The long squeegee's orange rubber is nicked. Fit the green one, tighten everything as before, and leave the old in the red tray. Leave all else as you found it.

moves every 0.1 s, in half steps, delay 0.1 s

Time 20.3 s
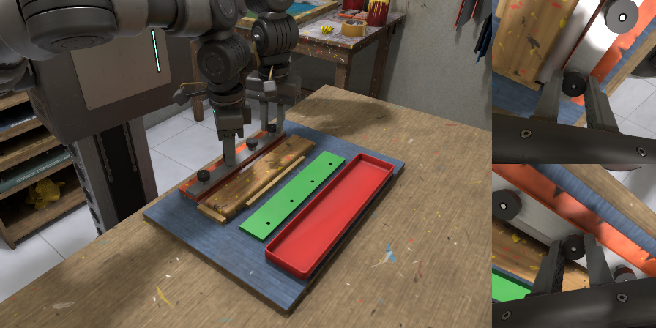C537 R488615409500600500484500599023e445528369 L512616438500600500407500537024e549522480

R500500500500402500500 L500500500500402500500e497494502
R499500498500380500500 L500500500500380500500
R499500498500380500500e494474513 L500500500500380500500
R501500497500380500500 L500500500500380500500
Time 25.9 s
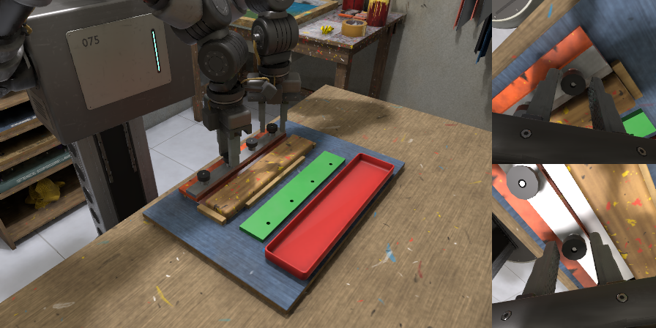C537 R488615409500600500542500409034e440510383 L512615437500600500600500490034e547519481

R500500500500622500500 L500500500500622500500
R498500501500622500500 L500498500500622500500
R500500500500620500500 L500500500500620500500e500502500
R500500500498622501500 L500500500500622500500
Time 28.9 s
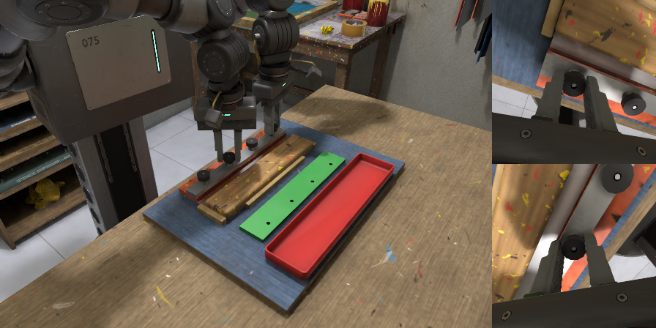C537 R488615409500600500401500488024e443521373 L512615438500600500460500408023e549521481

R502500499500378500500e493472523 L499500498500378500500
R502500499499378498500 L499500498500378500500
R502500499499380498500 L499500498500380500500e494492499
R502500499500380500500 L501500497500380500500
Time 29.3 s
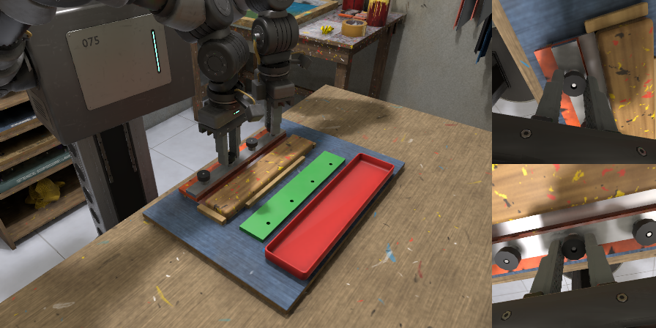C537 R488615409500600500446500416024e442516377 L512615438500600500545500411023e548520481

R502500499499380498500 L501500497500380500500
R502500499499378498500e495476525 L501500497500378500500e496494498
R502500499500386500510 L501500497500386500511
R502500499500422500500 L501500497500422500500
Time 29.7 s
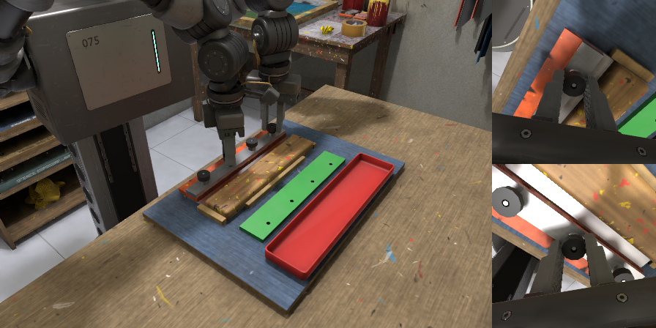C537 R488615409500600500530500405024e441511381 L512615438500600500597500477023e548519481

R502500499500470500500 L501500497500470500500
R500500500500536500500 L500500500500536500500
R498500501500590500500 L500500500500590500500e500500500
R500500500499616498500 L500500500500616500500
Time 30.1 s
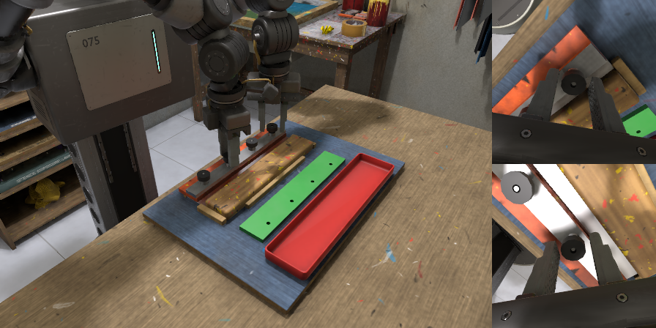C537 R488615409500600500533500406034e440510383 L512615437500600500598500481034e548519481

R500500500499620498500e504516481 L500500500500620500500
R500500500500622500500 L500500500500622500500
R500500500500622500500 L501500502500622500500e500500500
R500500500500622500500 L500500500500622500500
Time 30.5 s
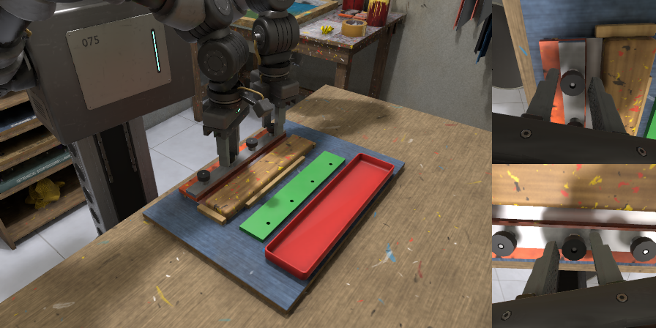C537 R488615409500600500450500414034e441514378 L512615438500600500549500413034e548520481

R500500500500622500500e504520483 L498498501499622498500
R500500500500622500500 L498500501500622500500
R498500501500622500500 L500500500500622500500e502502499
R500500500500620500500 L500500500500620500500
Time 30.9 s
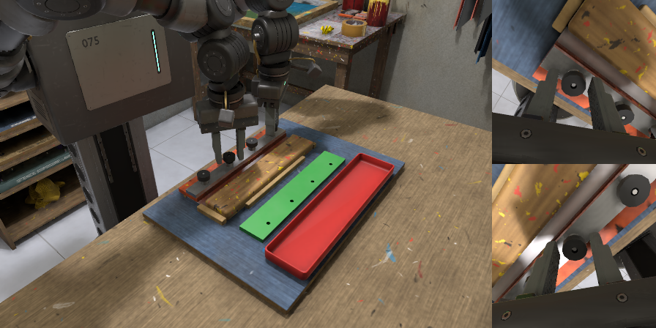C537 R488615409500600500401500484034e442519374 L512615438500600500464500407034e548521481

R499500498500620500500 L500500500500620500500
R500500500501620502500e505520490 L500500500500620500500e501502502
R500500500500620500500 L500500500500620500500
R498500501500620500500 L500500500500620500500
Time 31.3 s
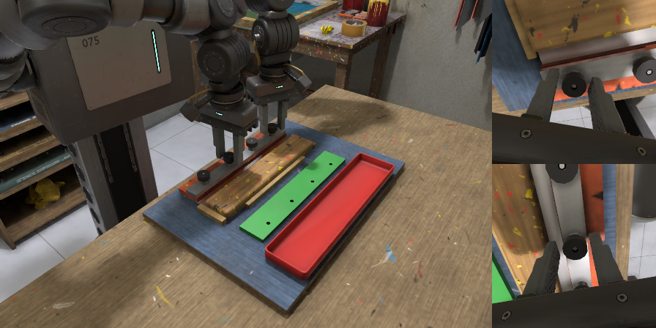C537 R488615409500600500424500565034e444524371 L512615438500600500405500467034e549521481

R498500501500616500466 L500500500500614500466e503502501
R500500500500578500500e503506498 L499500498500578500500
R500500500500530500500 L498500501500532500500
R500500500500464500500e496482509 L502498499500464500500
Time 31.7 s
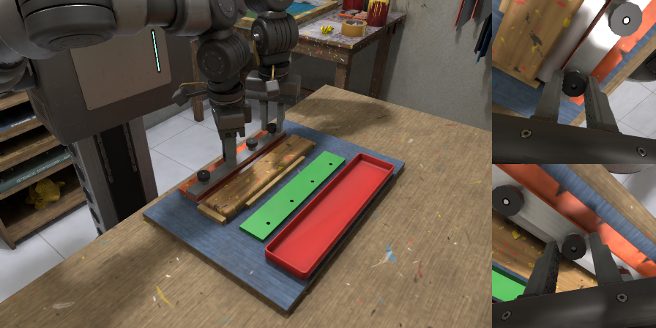C537 R488615409500600500481500598026e444528369 L512615438500600501406500533024e549521480

R500500500500410500500 L502498499500410500500
R500500500500384500500 L502498499500384500500
R500500500500378500500e495476515 L500498500500378500500e498494504
R500500500500378500500 L500498500499378498500
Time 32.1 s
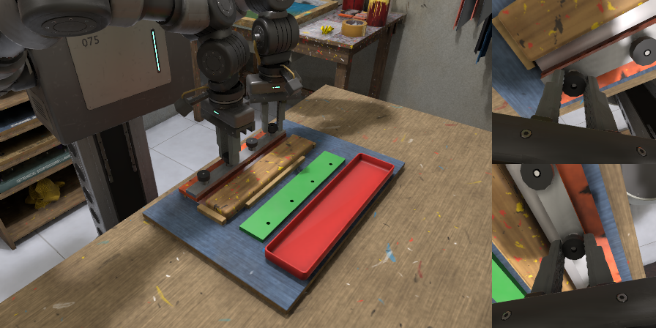C537 R488615409500600500427500568023e444524371 L512615438499600501404500472023e549522480

R500500500500378500500 L500498500499378498500
R500500500500380500500e496476519 L500498500500380500500e497494502
R500500500500380500500 L500498500500378500500
R502500499500380500500 L500498500500380500500
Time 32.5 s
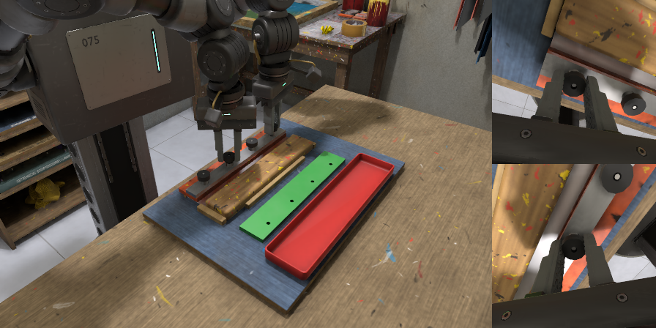C537 R488615409500600500401500488023e442519374 L512615438500600500460500408023e549521481

R502500499500378500500 L499498498500378500500e496494500
R502500499500380500500e495476525 L499498498500380500500
R502500499500378500500 L499498498500378500500
R502500499499378498500 L501498497500378500500
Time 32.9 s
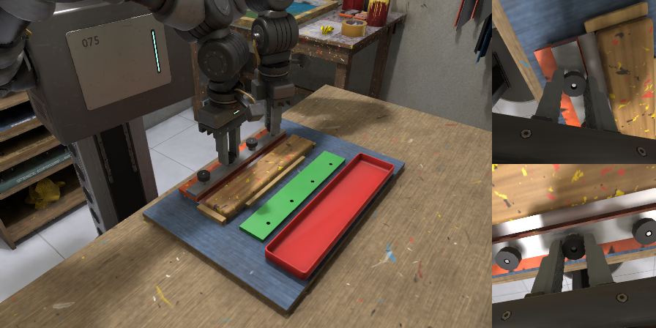C537 R488615409500600500446500416023e441514378 L512615438500600500545500411023e548520481

R502500499499378498500 L501498497500378500500e497494499
R502500499500380500500 L501498497500380500500
R502500499500386500511e496478527 L501498497500386500511e496492500
R502500499500422500500 L501498497500422500500
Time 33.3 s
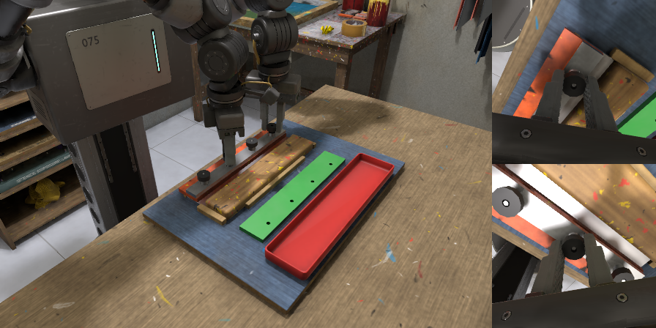C537 R488615409500600500529500404023e440510383 L512615438500600500597500477023e548519481

R500500500500470500500 L501498497500470500500
R500500500500536500500 L500500500500536500500
R500500500499590498500 L500500500500590500500e502502503
R500500500499616498500 L500500500500616500500
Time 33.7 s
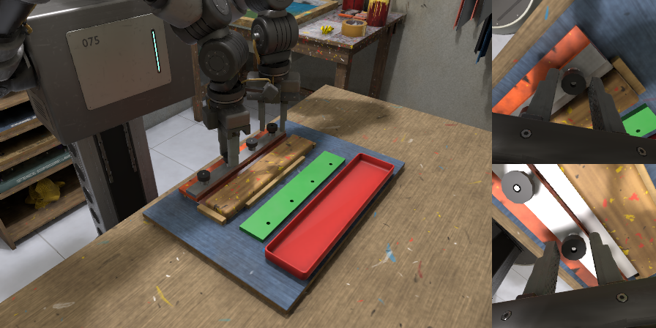C537 R488615409500600500533500406034e440509384 L512615437500600500598500481034e547519481

R500500500500620500500 L500500500500620500500e503502501
R500500500500620500500 L498500501500620500500
R500500500500620500500e504518481 L500502500500620500500
R498500501500622500500 L500502500500622500500
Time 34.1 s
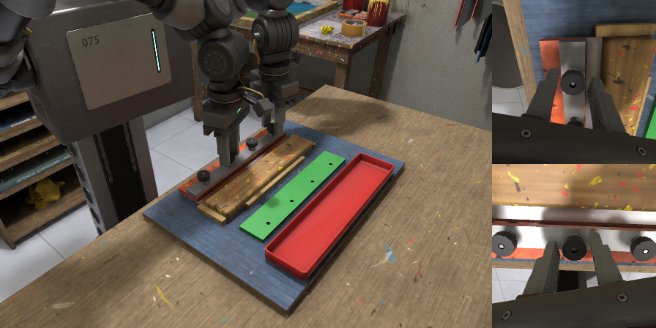C537 R488615409500600500450500414034e441513379 L512615437500600500549500413034e548519481

R500500500500622500500 L500500500500622500500e500500500
R500500500500622500500 L498498501500622500500
R499500498500620500500e505520485 L500498500500620500500
R500500500500620500500 L500500500500622500500
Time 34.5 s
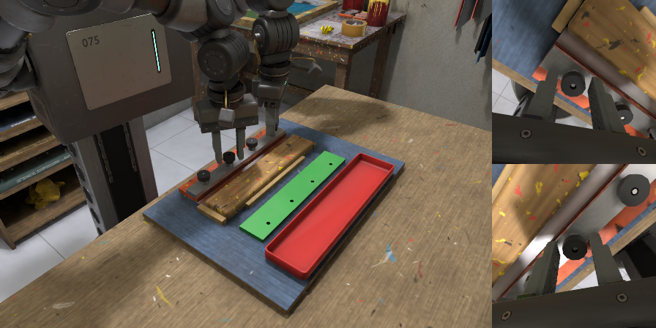C537 R488615409500600500401500483034e442518375 L512615438499600500465500406034e548520481

R500500500500622500500 L500500500500622500500e502502499
R500500500500620500500 L500500500500620500500
R498500501500622500500e506520487 L500500500500620500500
R498500501500622500500 L500500500500622500500
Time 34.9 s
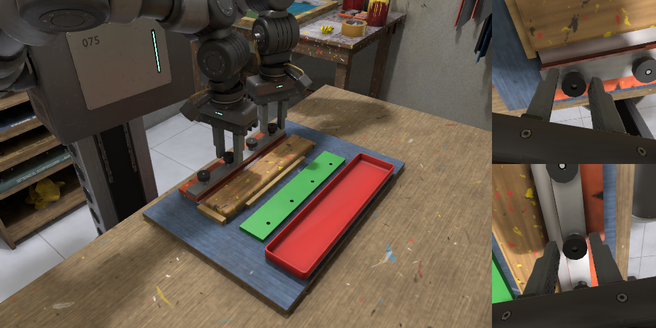C537 R488615409500600500424500565034e443522372 L512615437500600501406500467034e549521481

R500500500500614500466 L498500501500616500466e500500500
R500500500501578502500 L498500501500580500500
R500500500501540502500 L500500500500538500500
L502498499500512500500
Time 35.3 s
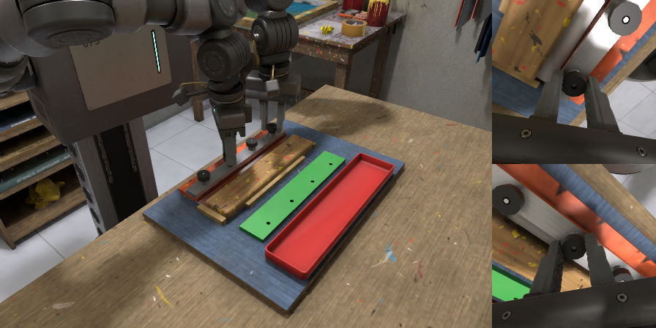C537 R488615409500600500481500598024e444527369 L512615438500600501406500534024e549522480

hold
hold
R500500500500500500500
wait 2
R500500500500452500500 L502498499500450500500
R499500498500402500500e495476510 L502498499500402500500e498494504
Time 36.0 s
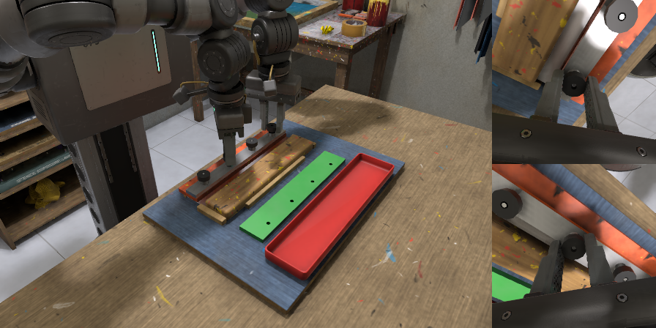C537 R488615409500600500484500599024e444527369 L512615438500600501407500537024e549522480

R499500498500378500500 L502498499499378498500
R499500498500378500500 L500498500499376498500
R499500498500380500500 L500498500500376500500e498496504
R499500498500380500500e493472519 L500498500500378500500
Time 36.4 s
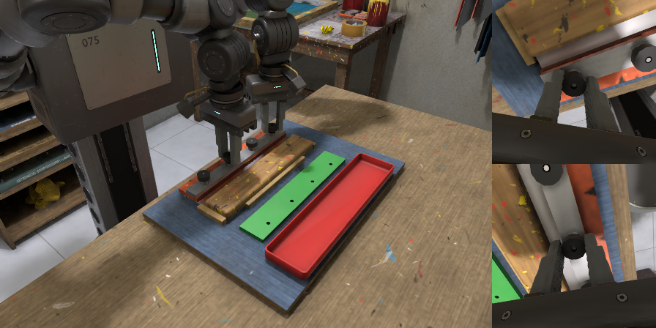C537 R488615409500600500420500560024e443523372 L512615438500600500408500462024e549521481

R499500498500380500500 L500498500500380500500
R501500497500378500500 L500498500500378500500
R501500497500378500500 L502498499500378500500e496492500
R501500497500378500500 L502498499500378500500
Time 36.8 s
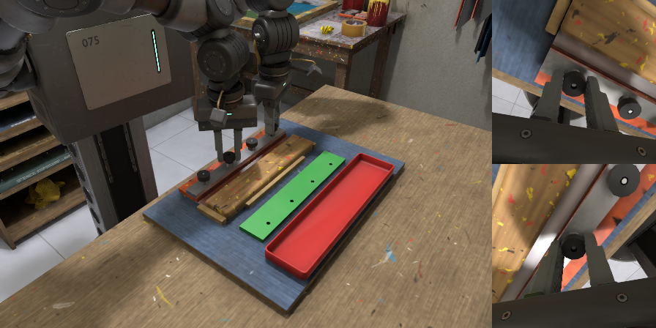C537 R488615409500600500403500477024e442518375 L512615438500600500470500405024e549521481

R502500499500378500500e495474525 L500498500500378500500
R502500499499380498500 L501498497500378500500
R502500499499380498500 L501498497500378500500e494492499
R502500499499378498500 L501498497500378500500
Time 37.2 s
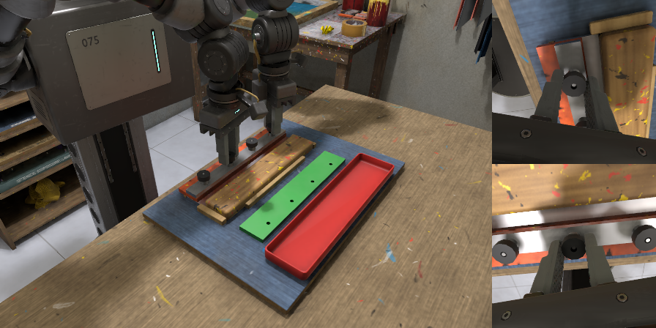C537 R488615409500600500455500411024e441513379 L512615438500600500555500416024e548520481

R502500499500380500500 L501498497500380500500
R503500501500384500510e496480527 L501498497500386500510e496494500
R503500501500422500500 L501498497500424500500
R502500499500470500500 L501498497500470500500
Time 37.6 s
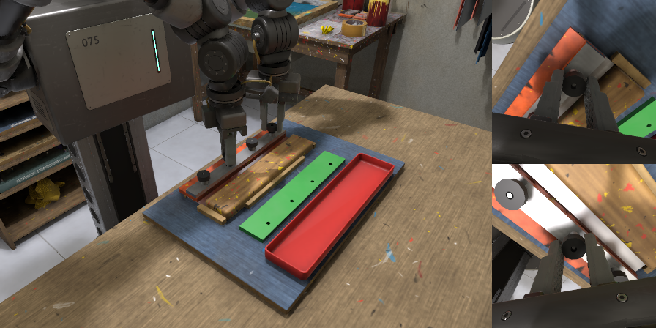C537 R488615409500600500538500408027e440509384 L512615438500600500599500486024e548519481

R501500497500536500500 L502498499500536500500
R499500498500590500500 L500500500500590500500
R498500501499618498500e505516478 L498502501500616500500e502502499
R498500501500622500500 L498502501500622500500
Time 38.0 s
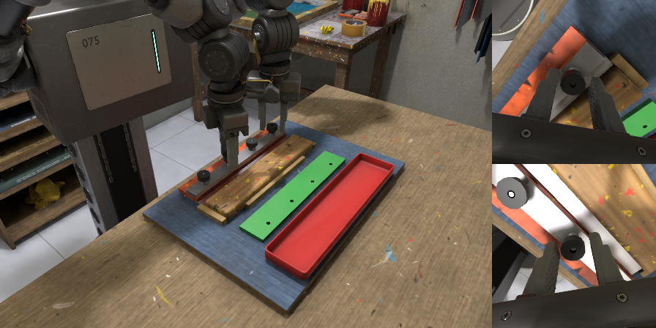C537 R488615409500600500524500403034e440510383 L512615437500600500596500471034e548519481

R500500500500622500500 L500500500500622500500
R500500500500622500500e504520481 L500500500500622500500e500504500
R500500500500622500500 L500500500500622500500
R500500500500620500500 L498498501500622500500
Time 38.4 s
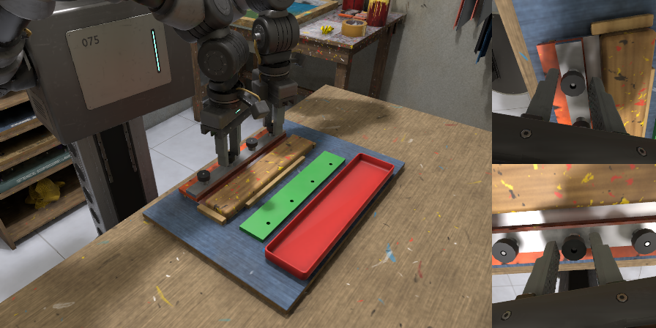C537 R488615409500600500440500420034e441514378 L512615437499600500539500408034e548520481

R500500500500620500500 L500498500500622500500e502502499
R500500500500622500500 L500500500500622500500
R500500500500622500500e507520488 L500500500499620498500
R500500500498622501500 L500500500500622500500
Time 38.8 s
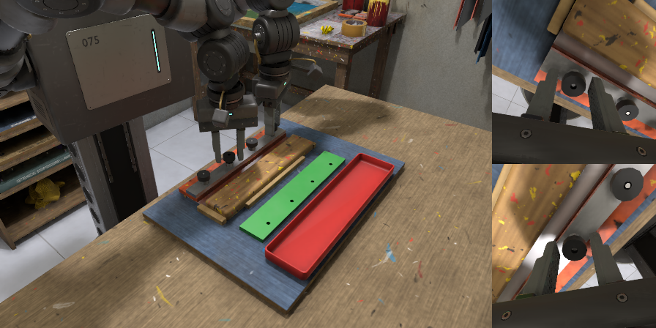C537 R488615409500600500400500495034e442519374 L512615438499600500454500411034e549520481

R498500501500622500500 L500500500500622500500e500500500
R498500501500614500466 L500500500500614500466
R499500498501578502500 L500500500500580500500
L500500500500530500500
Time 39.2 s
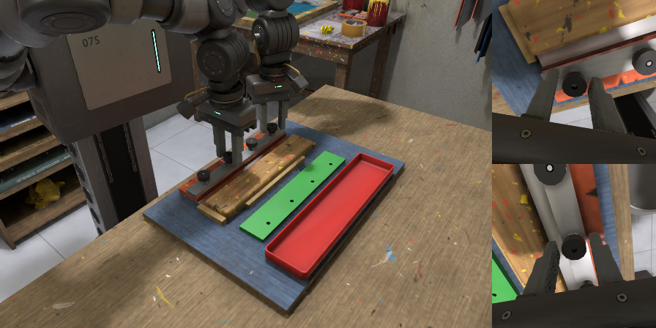C537 R488615409500600500431500573033e443524371 L512615438500600500403500478034e549521481

R500500500500464500500e497488507 L500500500498464501500
R500500500500410500500 L500500500500408500500
R500500500500382500500 L500500500500382500500e496492500
R500500500500378500500 L500500500500378500500
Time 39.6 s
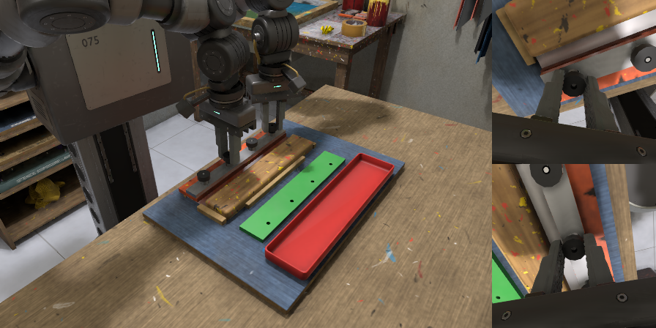C537 R488615409500600500421500561023e443523372 L512615438500600500407500462023e549521481

R500500500500380500500e494474520 L500500500500380500500
R500500500500378500500 L500500500500378500500
R500500500500378500500 L500500500500378500500e497494499
R500500500500378500500 L500500500500378500500
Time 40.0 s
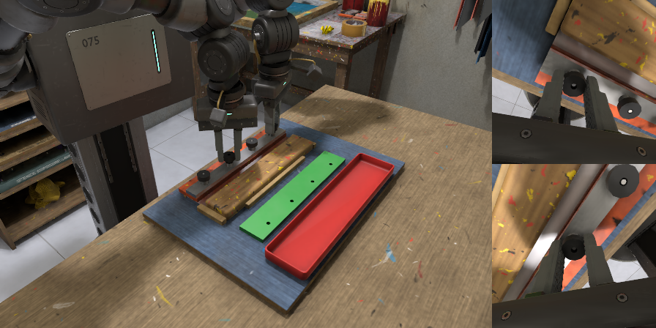C537 R488615409500600500403500478023e442518375 L512615438500600500470500405023e548521481

R500500500500380500500 L499500498500380500500
R500500500500380500500e492478521 L499500498500378500500e496496500
R500500500500378500500 L499500498500378500500
R500500500502378499500 L500500500500378500500
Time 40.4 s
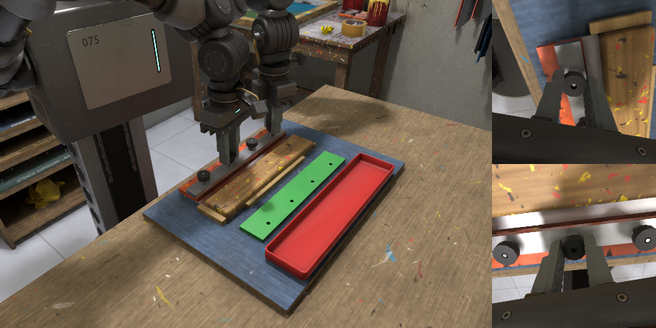C537 R488615409500600499455499411023e441513379 L512615438500600500554500416023e548520481

R502500499502378499500e493478523 L502500499500378500500e497494499
R500500500500386500500 L502500499500386500500
R500500500500420500500 L501500497500420500500
R500500500500462500500 L501498497500462500500
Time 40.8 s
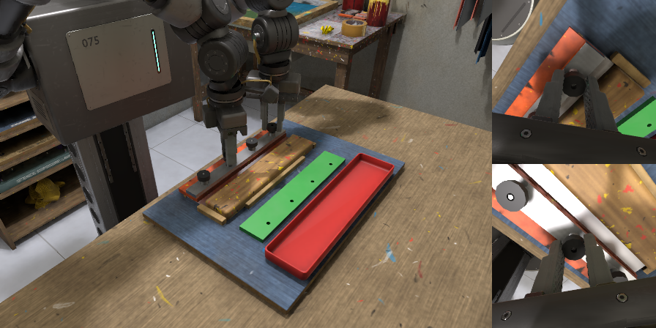C537 R488615409500600500538500408023e440509384 L512615438500600500599500486023e547519481

R502496499500488500500 L501496497500488500500
R500494500 L501494497
hold
hold
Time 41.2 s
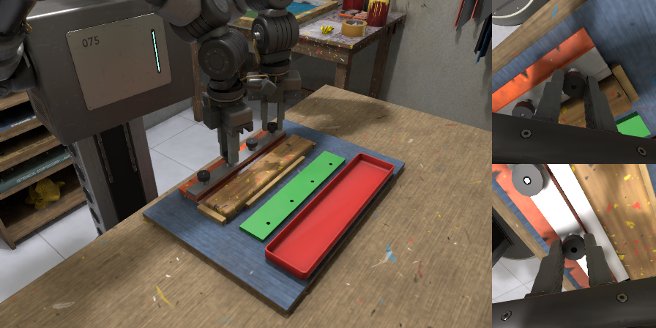C537 R488614409500600500554500416023e440508385 L512614438500600501600500504023e547518481

hold
R499494498 L502494499
R499488498 L502486499
R500480500 L500478500
R499476498500504500500 L502474499499506498500
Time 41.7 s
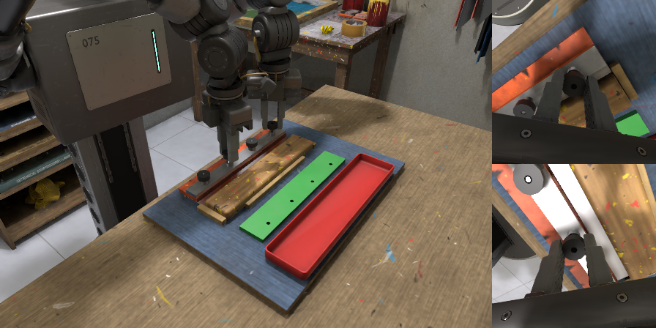C537 R488613409500600500554500416023e439507385 L512613438500600500600500504023e547518482

R492482488500522500500 L506482506499528498500
R481492474500546500500 L514492515500554500500e505496526
R464498452500572500500 L530498528500582500500e512504545
R447500432500590500500 L542500540500606500500e519514559
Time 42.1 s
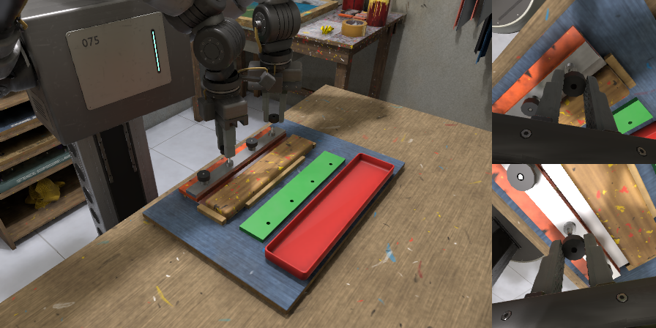C537 R486609406500600500539499408023e436505383 L513609439500600500599500485023e547516486

R436500418500598500500 L547508548500616500500e524524568
R431502411501600502500 L550518549502618499500e525532562
R432512413501598502500e439508427 L543534541502610499500e525538546
R439524420498596501500 L534548531502598499500e526544526
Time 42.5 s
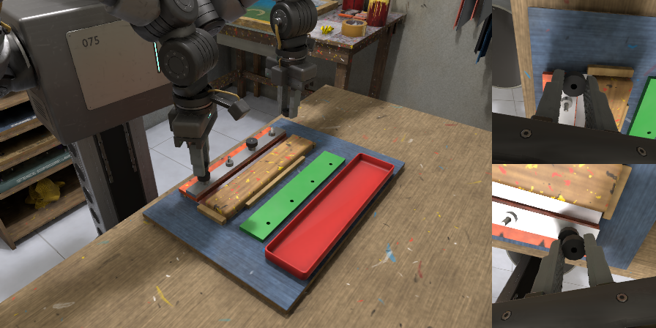C537 R474609390500600500473500404023e425506366 L523611448499600500558500419023e552520499

R454540439498584501500 L519554519499566498500e521540508
R472552463500562500500 L508550509499532498500
R486552483500536500500 L502534503500512500500
R496544493 L500518500
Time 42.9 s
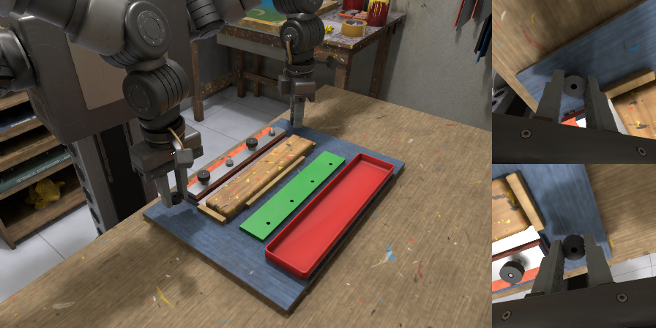C537 R464617377500600500423500436023e417511355 L528621453500600500512500401023e556529502

R500528500 L500506500
R501514502500500500514 L500502500499500498514
hold
L498500501500500500500
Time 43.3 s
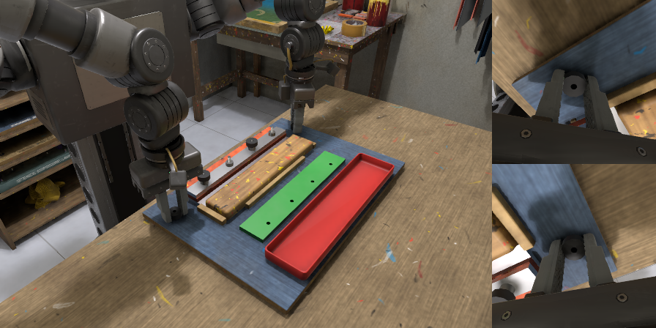C537 R464624377500600500420500440024e420516352 L528624453500600500511500401023e557530501

hold
hold
hold
hold
hold
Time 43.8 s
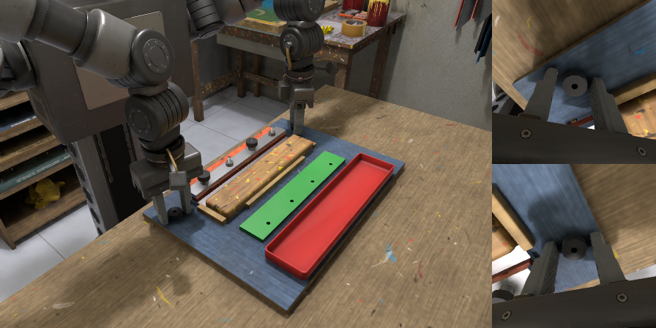C537 R464624377500600500420500441037e420516352 L528624453500600500511500401037e557530501

R498492501 L500492500
R498480501 L500480500
R500458500 L500458500
R500440500500502500500 L499440498500502500500
R501438502500518500500 L494440494500518500500
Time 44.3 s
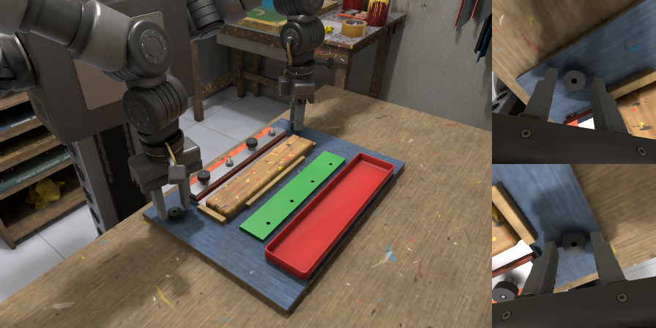C537 R464619377500600500420500440037e418513353 L528619453500600500511500401037e556528503

R504450507500538500500e483470518 L487450487500538500500e480464499
R512474519500572500500e504486517 L473472470500572500500e480468465
R520490528500600500500e521502515 L457488451500600500500e481476434
R527500535500614500500e532512513 L444500438500614500500e481482410
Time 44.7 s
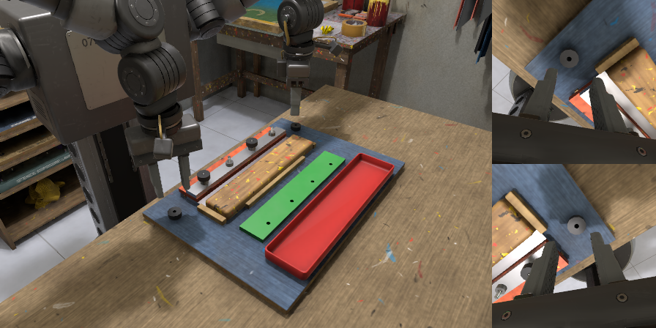C537 R465609379500600500406500465037e415507356 L525609450500600499483499401037e552520502

R529502538500618500500e536514515 L437502431500618500500e475484402
R530500543500620500500e537516517 L433500429500620500500e470486401
R527500542500620500500e536516515 L434498431500618500500e466490406
R528500539500618500500e533516514 L439500435500618500500e465490416
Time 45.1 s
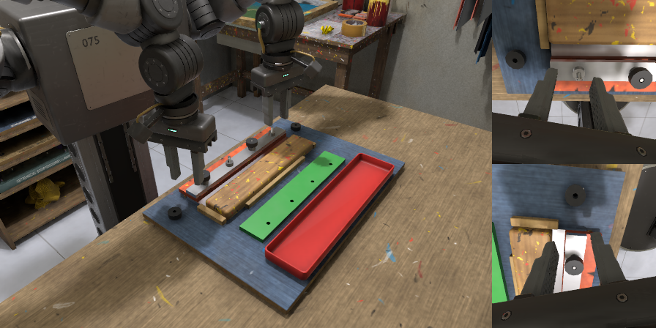C537 R471609386500600500411500546037e422510359 L512609436500600500415500447037e547517482

R524500534500614500500e531516511 L446500442500614500500e465494427
R518500524500592500500e521514508 L462500460498590501500e474496452
R511500517502566499500e511510502 L478500476499564503500
R505500508502536499500 L491500489498534501500
